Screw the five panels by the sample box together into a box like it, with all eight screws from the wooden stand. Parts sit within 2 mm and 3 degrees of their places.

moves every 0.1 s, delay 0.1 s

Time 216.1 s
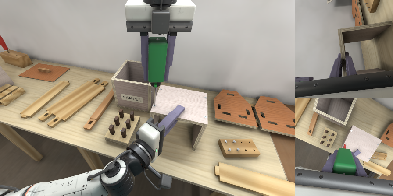C542 R507557332500600502600500500042e569494289 L529586329566500575500600500012e412600265 E500543

hold
R501518502
hold
R501519502
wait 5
R501507502
R504495502499503500500
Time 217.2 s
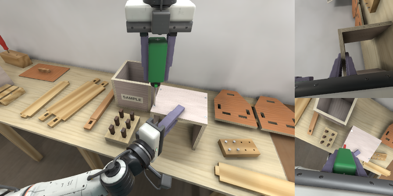C542 R507557332500600502600500501042e569495289 L529586329566500575500600500012e412600265 E500543

R517486502501502500500
R533479502505500499500 L500510501
R543483502506500500500e537489483 L500500500499500501500
R548489503506500500500e543493480 L500487500
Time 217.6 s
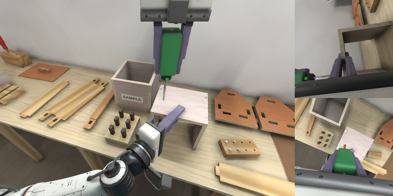C543 R516551332500600506600500499042e575492286 L529586328566500575500600500012e412600264 E500543

R550492503507500500500e544498480 L503473501493499502500
R550492501507500499500e543501478 L507465501488500503500
R550492500507500499500e540504477 L511470501482500504500
R550492501507500500500e539507476 L511478503477500505500
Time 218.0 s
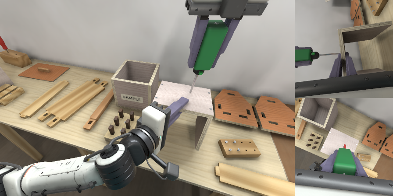C543 R538547332500599517600500499042e594491276 L530576329565517574494598483012e415593275 E500543

R550492502507501500500e537510476 L509486503475500506500
R549492502507501499500e534512475 L506493504476500507500
R549492501507500499500e532514475 L502499504475500507500
R549492501507500499500e530516474 L498503505475500507500
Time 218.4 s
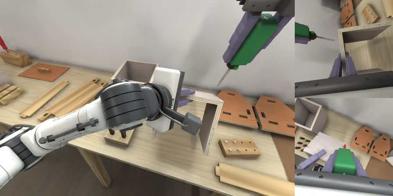C543 R558544333500596527600500498042e611495265 L533571330561548562484585450012e428578291 E500543

R546493501507500500500e526517476 L494508506475500507500
R541494501506500500500e521516479 L490513506474499507500
R531494501504500499500 L485517506474499508500
R520496500502500499500 L482522505475499508500
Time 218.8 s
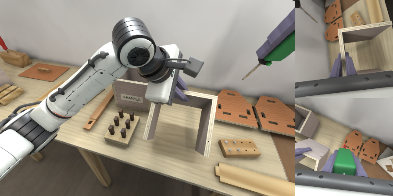C543 R578541333500593537600501499042e623503254 L531575332553577536475555420012e436568297 E500543

R509497500 L478526505474499508500
R502499500501501500500 L476529505475500507500
L479529503480500506500
R499499499500500500500 L485527501486499505500
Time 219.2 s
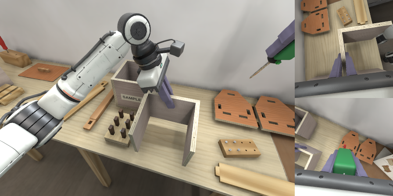C543 R584541334501592539600500498042e625505251 L522587335543590501470516406012e439564299 E500543

L492522500492499503500
L497518500
L499512500
L499507499
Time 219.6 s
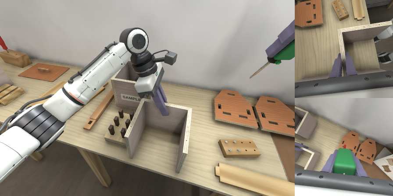C543 R584541334501592539600500498042e625505251 L518597335539592489470501405012e440566298 E500543

hold
hold
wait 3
R500498499
hold
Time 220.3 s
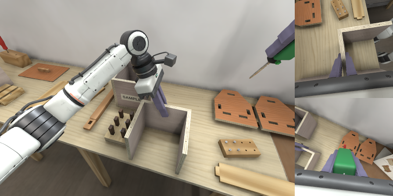C543 R584541334501592539600500498042e625505252 L518599335538592488470500405012e440567298 E500543

hold
R499499499
hold
L500499500
hold
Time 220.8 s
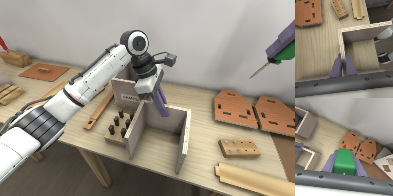C543 R584540333501592539600500498042e625505251 L518599335538592488470500405012e440567298 E500543

hold
hold
L500500500500500500522
hold
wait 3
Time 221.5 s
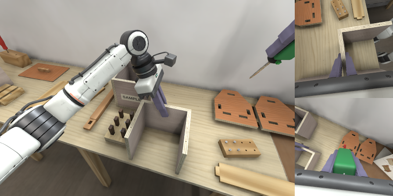C543 R584540333501592539600500498042e625505251 L518599335538592488470500405018e440567298 E500543

hold
L500499500
L496491501
L491480503
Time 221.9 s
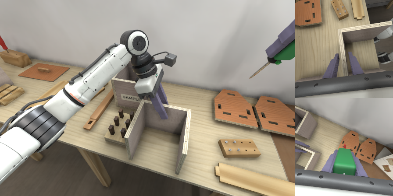C543 R584540333501592539600500498042e625505251 L518598335538592488470500405034e440567298 E500543

L487470504e489478507
L486465504501501500500e483466510
L496469497505506503500e491467508
L511479488510512507500e506469507
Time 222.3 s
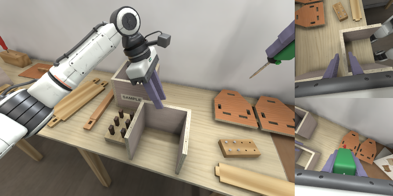C543 R584540333501592539600500498042e625505251 L513587337538592489470501405034e435558301 E500543

L525489480515517511500e519474505
L532496476518521513500e529478503
L534498476519522514500e532473501
L532499478519522514500e533470499
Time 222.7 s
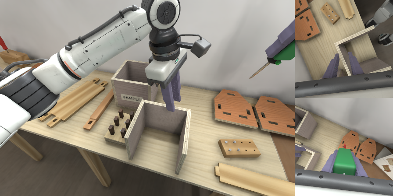C543 R584541333501592539600500498042e625505251 L524581328520598504443515420034e443546303 E500543

L525499483518523513500e531477497
L519500488517523513500e524475495
L509501496517523514500e516473495
L498503503516523515500e509481496
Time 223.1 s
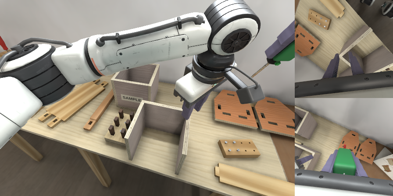C543 R584541333501592539600500498042e625505251 L534581321505596528415519450034e456533302 E500543

R500498500 L487501510513524514500
L477500517509526513500
L469495522502528511500
L465489523493528510500
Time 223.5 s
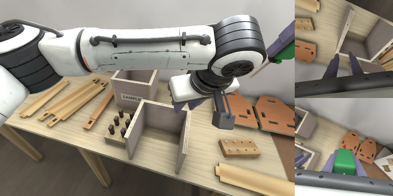C543 R584540333501592539600500498042e625505251 L529581326500590544402508483034e454527301 E500543

L463483523486527508500
L463480522481525506500
L464480520480522505500
L467481518481521505500
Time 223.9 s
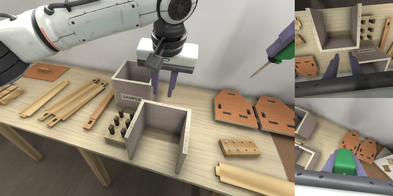C543 R584540333501592539600500498042e625505251 L513574336503597526403497524034e439525302 E500543

L474484514485517504500
L482489509490511503500
L490494505495506502500
hold
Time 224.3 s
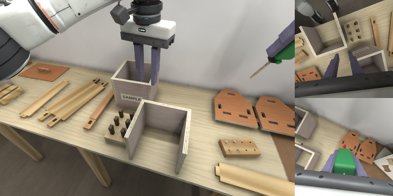C543 R584540333501592539600500498042e625505251 L501567343501600501412500548034e440522302 E500543

hold
hold
B500500503
B500500508
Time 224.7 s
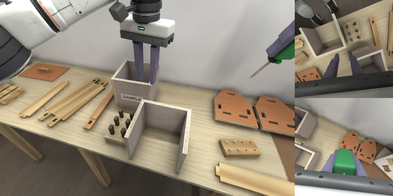C543 R584540333501592539600500498042e625505251 L501567343500600501413500549034e441522302 E500543

B500500516
B500500523
R499499500 L498500500 B500500530
B500500536
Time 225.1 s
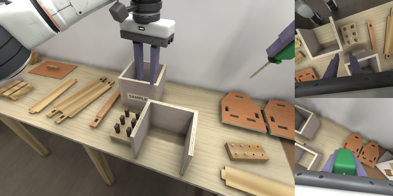C543 R584540333501592539600500498042e626505250 L501567343500600501413500549034e442522302 E500543

R499499500 B500500543
B500500549
R499499500 B500500554
R499498500 B500500559
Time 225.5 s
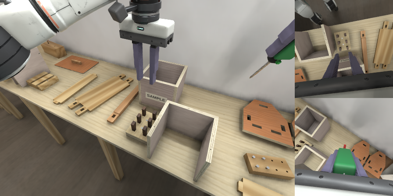C543 R583540333501592539600500498042e626505249 L500567343500600501413500549034e442522303 E500543

R499498500 B500500564
L499500500 B500500569
R499499500 B500500573
B500500576
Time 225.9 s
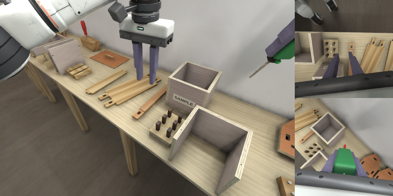C543 R583540334501592538600500498042e626505248 L500567343500600501413500549034e443522303 E500543

B500500578
B500500580
B500500581
B500500582
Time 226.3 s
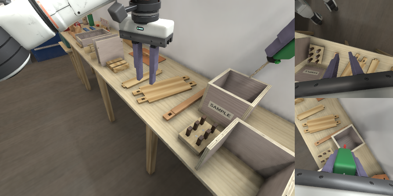C543 R583540334501592538600500498042e626505248 L500567343500600501413500549034e443522304 E500543

R499499499501499500500 B500500583
B500500582
B500500581
B500500579
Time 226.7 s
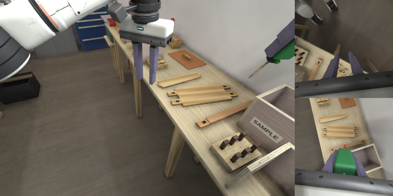C543 R583540334501592539600500499042e626505248 L500567343501600501413500549034e443522304 E500543

B500500577
B500500574
B500500571
B500500567
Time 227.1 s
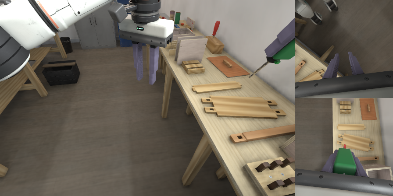C543 R583540334501592539600500499042e626505248 L500567343501600501413500549034e443522303 E500543

B500500562
R501498499 B500500557
B500500552
B500500546
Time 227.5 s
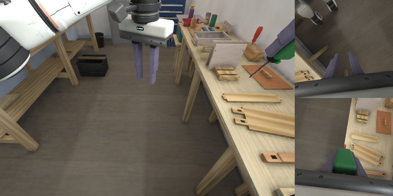C543 R583540333501592539600500499042e626505249 L500567343501600501413500549034e442522303 E500543

B500500540
L501500499 B500500533
B500500527
R501499499500501500500 B500500520
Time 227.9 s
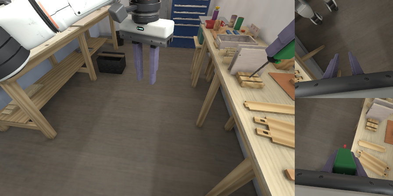C543 R583540333501592539600500499042e626505250 L500567343501600501413500549034e442522302 E500543

B500500513
R501499499 L501500500
B503500501
B510500500
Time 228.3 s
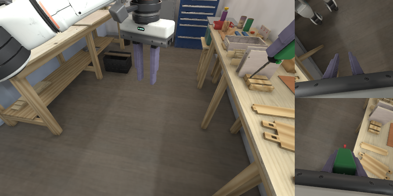C543 R584540333501592539600500498042e625505251 L501567343501600501413500549034e441522302 E500543

B518500500
L499501502 B526500500
B534500500
B541500500
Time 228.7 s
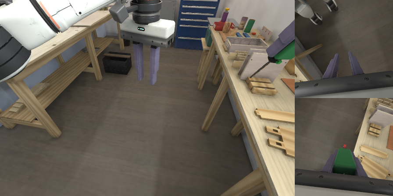C543 R584540333501592539600500498042e625506250 L501567343500600501413500549034e441522300 E500543

B547500500
B553500500
B558500500
B562500500
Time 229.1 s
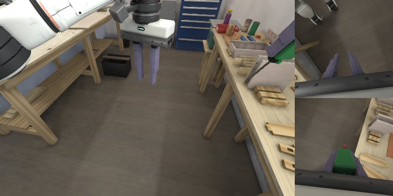C543 R584540333501592539600500498042e625506252 L501567343500600501413500549034e441522302 E500543

B565500500
B567500499
B569500499
B569500500
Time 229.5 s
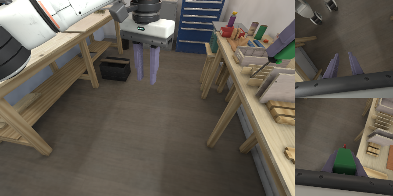C543 R584540333501592539600500498042e625505248 L501567343500600501413500549034e441522298 E500543

B569500500
B567500500
B565500500
B562500500
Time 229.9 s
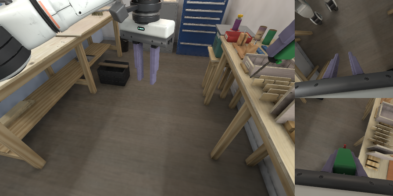C543 R584540333501592539600500498042e625505248 L501567343500600501413500549034e441522298 E500543

B557500500
B552500500
B546500500
B540500500
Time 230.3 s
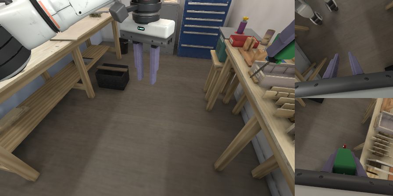C543 R584540333501592539600500498042e625505249 L501567343500600501413500549034e441522299 E500543

B533500500
B525500500
L500499499500500500500 B517500500
B510500500
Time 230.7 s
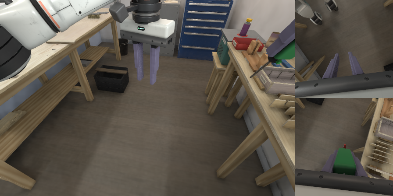C543 R584540333501592539600500498042e625505250 L501567343500600500413500549034e441522301 E500543

B504500498
B502500493
B504500486
B507500478
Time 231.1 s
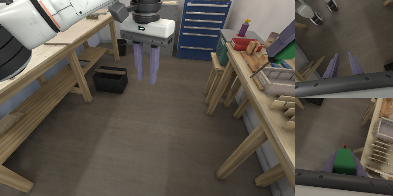C543 R584540333501592539600500498042e625505251 L501567343500600500413500549034e441522302 E500543

R501500500 B510500470
L501500500 B513499462
B516499455
B518499448
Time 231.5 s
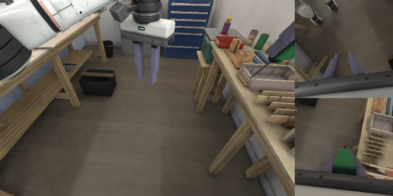C543 R584540333501592539600500498042e625506253 L501567343500600500413500549034e440522300 E500543

B519499442
B520499437
R501499499 L501500499 B522499433
L501500500 B524499428
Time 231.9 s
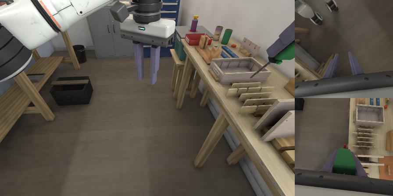C543 R584540333501592539600500498042e625506253 L501567343500600500413500549034e439522299 E500543

B525498425
B525498422
R501499499 B526498420
B527498419
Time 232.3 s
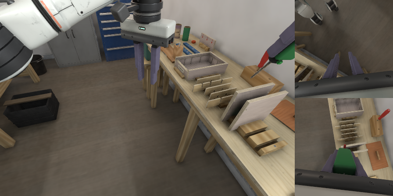C543 R584540333501592539600500498042e626506251 L501567343500600500413500549034e442522302 E500543

B527498419
B526498419
B526498420
B525498423
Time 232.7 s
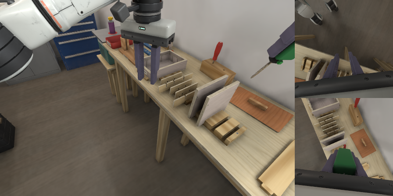C543 R584540333501592539600500498042e626506251 L501567343500600500413500549034e442522302 E500543

B524498426
B523498429
B522499433
B520499438
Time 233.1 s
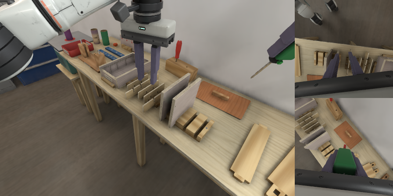C543 R584540333501592539600500498042e625506253 L501567343500600500413500549034e439522299 E500543

B518499444
B516499451
R499499500 B514500457
B512500464
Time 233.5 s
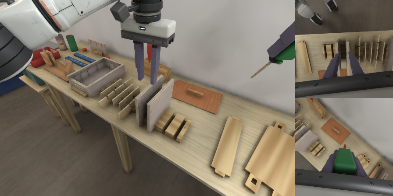C543 R584540333501592539600500498042e625506252 L501567343500600500413500549034e440522300 E500543

B510500472
L499500499 B507500480
B504500487
R498498500 L498499500
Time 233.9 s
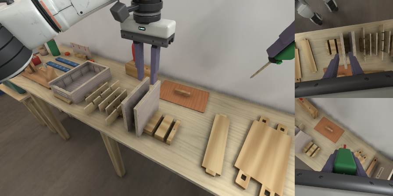C543 R584540333501592539600500498042e625506251 L501567343500600500413500549034e441522302 E500543

hold
L499500500
R500499499
hold
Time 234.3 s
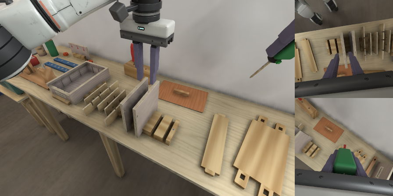C543 R584540333501592539600500498042e625505251 L501567343500600500413500549034e441522302 E500543

hold
hold
L500511501
L501521502
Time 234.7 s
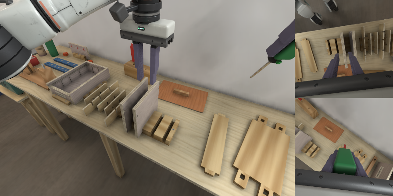C543 R584540333501592539600500498042e625506251 L501567343500600500413500549034e441522302 E500543

L501522503
L501518503
L501510501
hold
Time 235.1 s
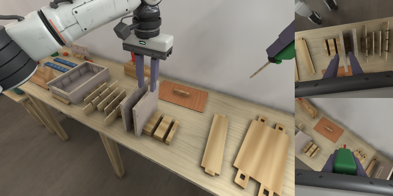C543 R584540333501592539600500498042e625506251 L501576344500600500413500549034e441527303 E500543

hold
hold
hold
L500509500499500500500
L500519500
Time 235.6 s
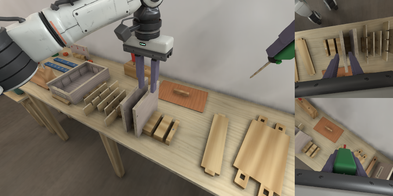C543 R584540333501592539600500498042e625506251 L501577344500600500413500549034e441527303 E500543

L500524500
L500524500
L500520500
L500516500
